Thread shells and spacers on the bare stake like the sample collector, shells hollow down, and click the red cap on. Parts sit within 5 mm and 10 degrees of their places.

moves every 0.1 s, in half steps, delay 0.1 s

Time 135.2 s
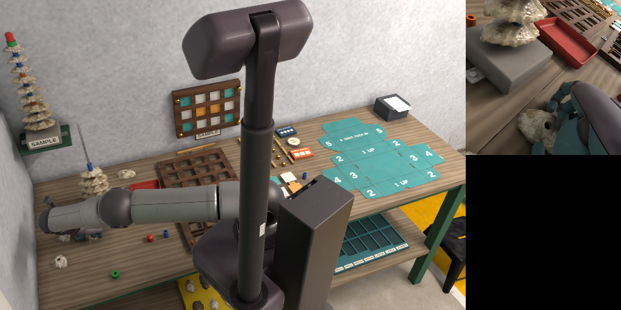C540 R378790487486598515577501564029t516517607i516577608m506544567r490541560l479540554e432690426

R499396497503476499500
R500376496502466501500t501512497i502488497m500500498r500501498l500501499
R500366496501460503500
R500362496503458504500i502487496m500501498r500501498l500500498
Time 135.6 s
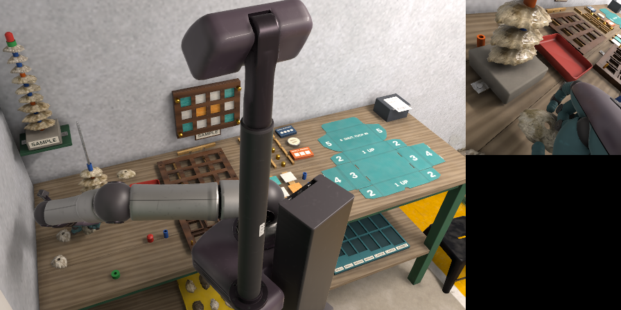C540 R378775486484598515568500573028t516518607i516578608m506544565r490542558l478541553e434675419

R499362497504458502500
R496362498504458502500
R496362500502458501500
R496362504501458503500
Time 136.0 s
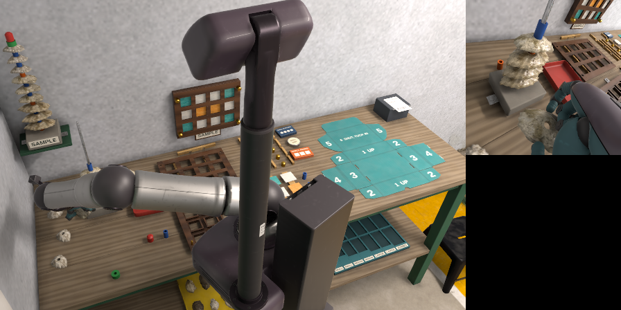C540 R377754486480597512550500586029t517518607i516577608m506545563r490543557l478541551e440656413

R496362507501458503500
R496362512501458503500
R497362514501458503500
R499362520501458503500
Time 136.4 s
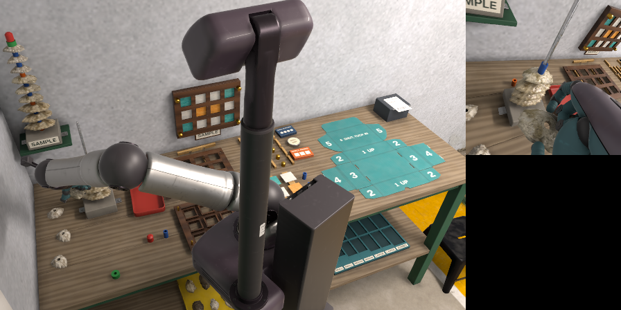C540 R375733487477597507530500595029t517518607i516577608m506545563r490543557l478541551e449640414

R499364524501458503500
R499366533501458503500
R500368540501458503500
R503372553500456504500
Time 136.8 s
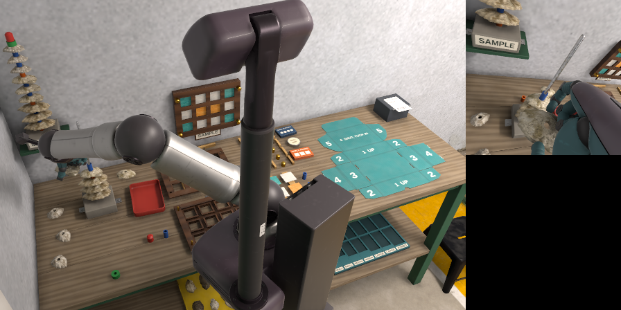C540 R374713490474597502508500600029t517518607i516577608m506545563r490543557l478541551e459627420

R504378564500456504500
R509390580500458504500
R511406595500458504500
R514438607500458504500
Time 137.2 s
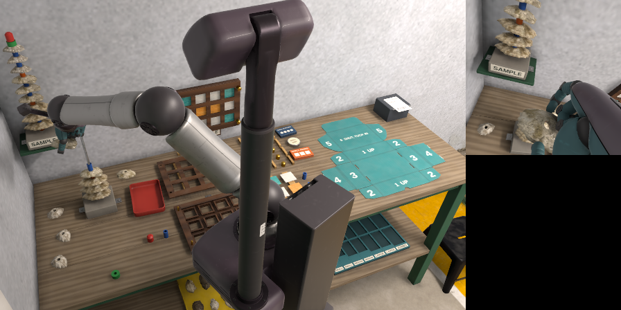C540 R374695500473596495485500599029t517518607i516577608m506545563r490543557l478541551e468618432

R517470614500460504500
R517502600500466504500
R515526577501476503500
R513534546
